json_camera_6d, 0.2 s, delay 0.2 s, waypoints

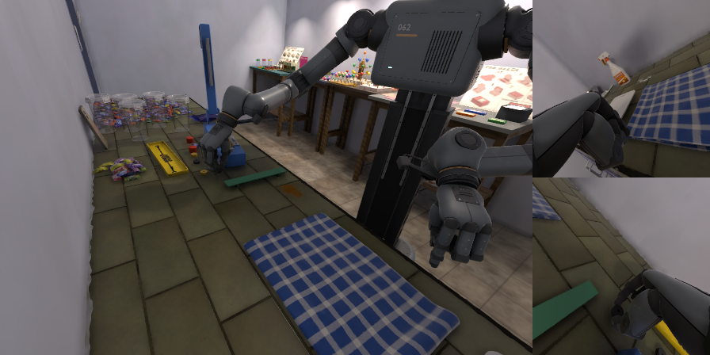R -154 -29 758, -5 87 49, -65 34 -68, 7, tips 16 30 123, 25 61 124, 6 44 64, -13 42 57. L 303 144 423, -14 97 19, 29 -14 95, 0, tips 24 -44 81, 24 -47 124, 6 -44 75, -13 -41 67. Base. Camera 395, 4 -86 -50
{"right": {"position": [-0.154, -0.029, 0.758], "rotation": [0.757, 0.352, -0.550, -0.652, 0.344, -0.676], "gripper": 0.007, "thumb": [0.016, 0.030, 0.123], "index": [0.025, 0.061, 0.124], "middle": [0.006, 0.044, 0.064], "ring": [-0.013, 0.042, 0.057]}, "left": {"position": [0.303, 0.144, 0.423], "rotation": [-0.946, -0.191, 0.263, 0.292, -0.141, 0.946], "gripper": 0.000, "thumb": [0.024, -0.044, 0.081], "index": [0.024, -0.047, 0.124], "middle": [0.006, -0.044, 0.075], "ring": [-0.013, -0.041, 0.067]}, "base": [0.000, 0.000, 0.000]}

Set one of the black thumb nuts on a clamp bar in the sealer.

{"right": {"position": [-0.154, -0.030, 0.757], "rotation": [0.757, 0.350, -0.552, -0.652, 0.336, -0.680], "gripper": 0.000, "thumb": [0.018, 0.041, 0.120], "index": [0.024, 0.050, 0.120], "middle": [0.006, 0.045, 0.064], "ring": [-0.013, 0.042, 0.057]}, "left": {"position": [0.303, 0.144, 0.423], "rotation": [-0.946, -0.191, 0.263, 0.291, -0.139, 0.946], "gripper": 0.000, "thumb": [0.024, -0.044, 0.081], "index": [0.023, -0.047, 0.124], "middle": [0.006, -0.044, 0.075], "ring": [-0.013, -0.041, 0.067]}, "base": [0.000, 0.000, 0.001]}
